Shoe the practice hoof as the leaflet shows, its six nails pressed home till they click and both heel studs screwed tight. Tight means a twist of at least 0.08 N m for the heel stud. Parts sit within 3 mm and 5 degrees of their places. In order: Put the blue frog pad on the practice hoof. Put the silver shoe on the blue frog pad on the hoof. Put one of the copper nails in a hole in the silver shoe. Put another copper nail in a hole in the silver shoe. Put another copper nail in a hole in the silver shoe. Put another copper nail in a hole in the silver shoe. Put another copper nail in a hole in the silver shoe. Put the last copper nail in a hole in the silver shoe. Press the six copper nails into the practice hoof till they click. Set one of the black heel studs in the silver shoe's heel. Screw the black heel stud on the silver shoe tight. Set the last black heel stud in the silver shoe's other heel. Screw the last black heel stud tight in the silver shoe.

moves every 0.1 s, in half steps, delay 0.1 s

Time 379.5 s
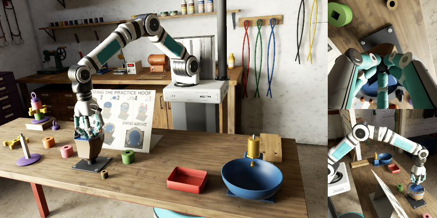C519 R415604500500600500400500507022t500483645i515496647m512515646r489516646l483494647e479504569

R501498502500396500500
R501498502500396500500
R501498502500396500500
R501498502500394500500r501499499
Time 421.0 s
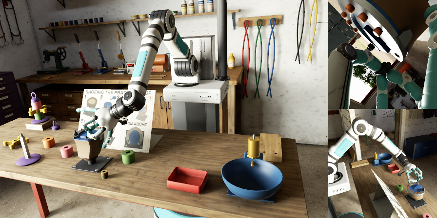C519 R411601500415551515479492403012t500483633i593470643m508512632r493509633l407470643e497502560

R500504503502502503500
R498508501503502508500
R498512501501502509500
R500512503501502509500
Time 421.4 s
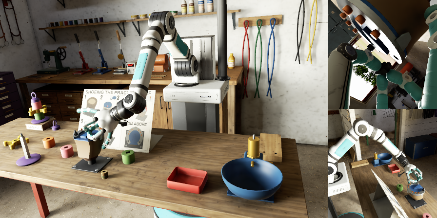C519 R411602500413547516478493403012t500483633i593470643m508512632r493509633l407470643e496503558

R500508503503500508500
R500504503502500506500
R500502503501500504500i501500500m499497498r501498498l499500500
R500500503501500504500
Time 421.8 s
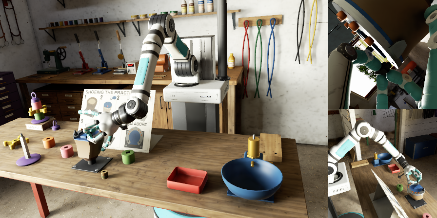C519 R411604500411543517478493403012t500483633i593470643m508512632r493509633l407470643e496506556

R501500502501500504500
R501500502501500504500
R500500503500500503500
R500502503500500503500
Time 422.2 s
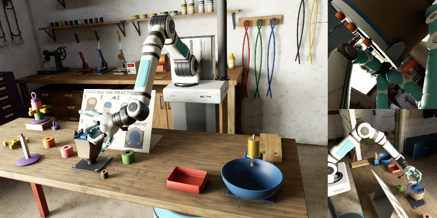C519 R411605500410540517478493403012t500483633i594470643m508512632r493509633l406470643e496507555

R500502503501500504500
R501500502501500504500
R501500502500500503500
R500500503500500503500
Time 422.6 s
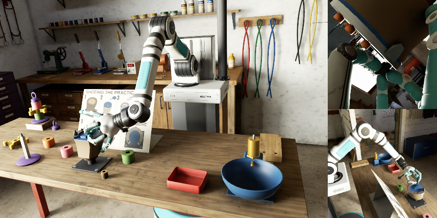C519 R411605500409537518478493403012t500483632i594470643m508512632r493509633l406470643e496508554

R500500503500500503500
R501500502500500503500
R501502502501500504500
Rt500503498i498500501r502497498l502501501
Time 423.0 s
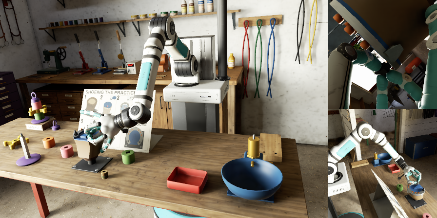C519 R411605500408535517478492403012t500483632i594470643m508512632r493509633l406470643e496509553

R500502503500500503500t500504497i497501502m498496497l503501501
R500502503500500503500i496501502r503497497
R501502502l503501501
R501502502501500502500i497501501
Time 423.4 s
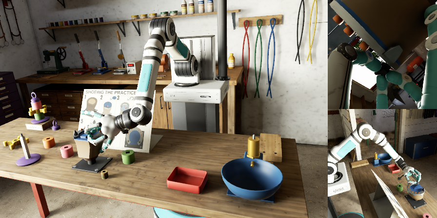C519 R411605500407533518478492403012t500484632i593470644m507512632r493509633l409471644e496509553

R500504503501500504500
hold
hold
hold
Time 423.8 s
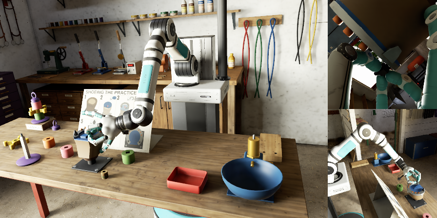C519 R412605500407531518479492403012t500484632i593470643m507512631r492509633l410471645e496510552

R500502503501500502500
R501502502501500504500
hold
R501502502501498504500
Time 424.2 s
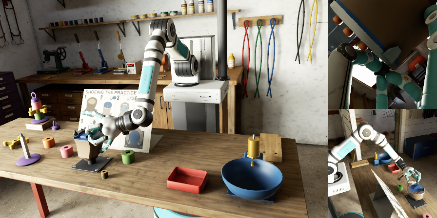C519 R412605500406530518479492403012t500484632i593470643m507512631r492509633l410471645e496511551

R502502503
R502502503501500504500
R502502503t499503499i497501502m500495497
R501502502501500504500
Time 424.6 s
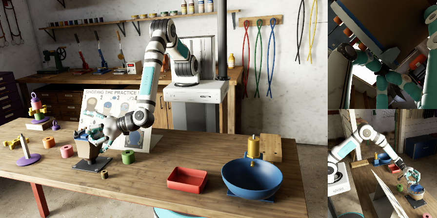C519 R413605500406528518479492403012t500484632i592470643m507512631r493509633l410471645e497511551

hold
R500502503
hold
hold
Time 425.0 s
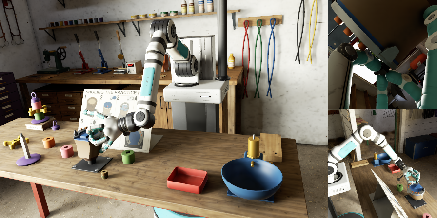C519 R413605499405527518479492403012t500484632i592470644m507512631r493509633l410471645e497512550

hold
R498498504500498500500
R498492504499496498500
R497492502498492494500
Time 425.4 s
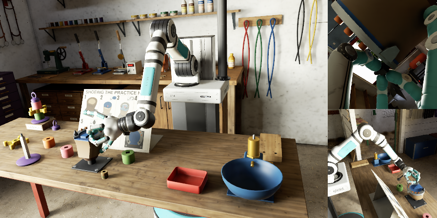C519 R413605499405527517480492402012t500483632i592470644m508511632r493509633l410471645e497511551

R495492503499488488500t500502498m499497498r501498498
R495494503498486487500i499500500r501497498l499499500
R495496503498486487500t500503498
R495498503498486487500i499500500
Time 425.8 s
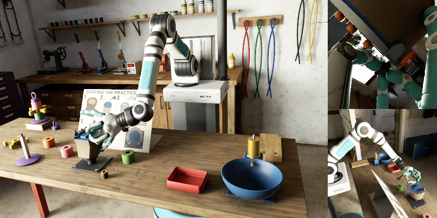C519 R412604499407535508488492401012t500483632i591471644m508511632r494509632l410471644e497506555

R495498503499486488500t500503499i500499500l499500499
R497498502499486491500i501499499l498500499
R497500502498484494500i502499499
R498498504499484496500
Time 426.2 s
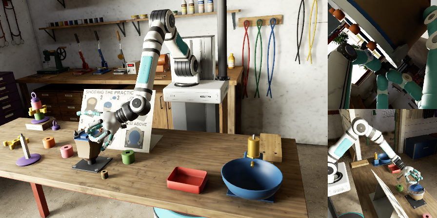C519 R412604499409542498498491400012t500483633i592470644m508511632r494509632l408470644e497501560

R498500504500486497500
R498498501499486498500
R500500503499486498500
R500500503500488500500
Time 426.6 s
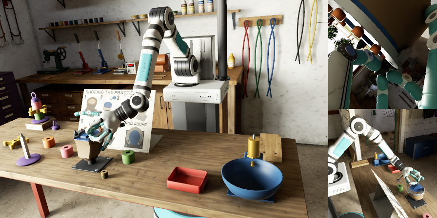C519 R411605499411544488509491401012t500483633i593470643m508511632r494509632l407470643e496498564

R500502503500492503500
hold
R500502503500498503500
R501504502500500503500
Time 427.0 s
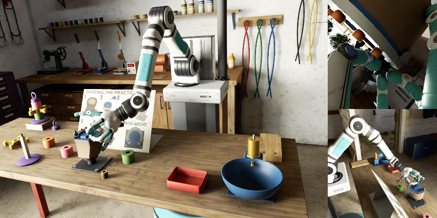C519 R411605499411543483514491401012t500483633i594470643m508511632r493509633l407470643e496498565

R500504503500500503500
R500504503500500503500t500503497i498500501l501500500
R500506503500500503500t500504497i496501502m499497498r502496497l502500501
R500504503500500503500l503500501
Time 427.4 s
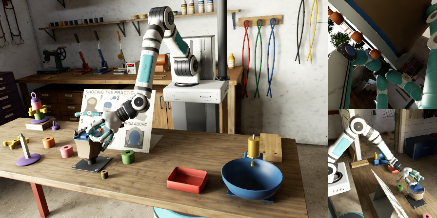C519 R412605499410541483515491401012t500484632i594470643m508511631r493509633l408470644e496498564

Ri496501502
Rr503496496l502501501
hold
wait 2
R501504502
